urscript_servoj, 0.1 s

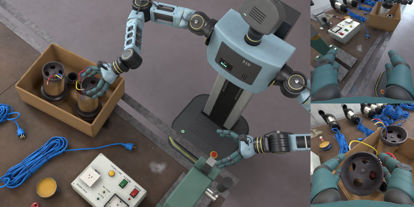R joints 50 77 -48 117 -151 76 -14, 564 -435 228, 72 -44 -54, -55 -84 -4, 75, tips 18 -46 131, 19 46 131, -19 53 130, -19 -53 130. L joints 66 86 -60 131 -70 42 -110, 449 161 261, 44 -70 -56, -85 -53 0, 112, tips 18 66 131, 19 -67 131, -19 -66 131, -19 66 131. Torso joints 629. Camera 1054 205 1506, -41 -25 -87, -63 77 7
servoj([0.8643, 1.3367, -0.8345, 2.0485, -2.6343, 1.3226, -0.2493]) # right
rq_move(83) # right
set_thumb([0.018, -0.046, 0.131]) # right
set_index([0.019, 0.046, 0.131]) # right
set_middle([-0.019, 0.053, 0.130]) # right
set_ring([-0.019, -0.053, 0.130]) # right
servoj([1.1578, 1.5000, -1.0509, 2.2848, -1.2304, 0.7255, -1.9215]) # left
rq_move(0) # left
set_thumb([0.018, 0.066, 0.131]) # left
set_index([0.019, -0.067, 0.131]) # left
set_middle([-0.019, -0.066, 0.131]) # left
set_ring([-0.019, 0.066, 0.131]) # left
set_torso([0.629])

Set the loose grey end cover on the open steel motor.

servoj([0.8774, 1.3368, -0.8250, 2.0513, -2.6195, 1.3364, -0.2641]) # right
rq_move(82) # right
set_middle([-0.019, 0.004, 0.123]) # right
set_ring([-0.019, -0.004, 0.123]) # right
servoj([1.1582, 1.5014, -1.0503, 2.2858, -1.2291, 0.7254, -1.9218]) # left
